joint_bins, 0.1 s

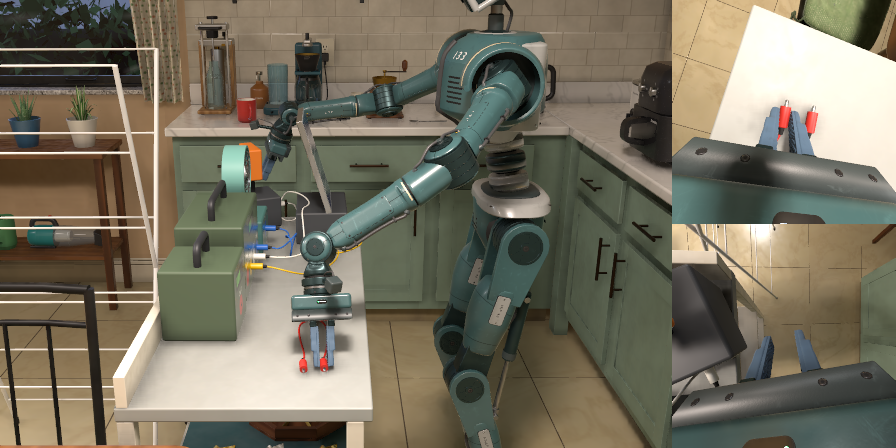R joints 55 40 -54 60 -130 64 3, 638 -393 910, 41 -10 -91, 17 -97 18, 30. L joints 53 58 -82 52 -123 62 105, 441 626 815, -4 47 -88, 100 9 0, 14. Torso joints 487. Base. Camera 417 1870 1494, 0 -95 -31, -100 0 0

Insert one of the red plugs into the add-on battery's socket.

128 128 128 128 128 128 128 71 128 128 128 128 128 128 128 1 128 128 128 128
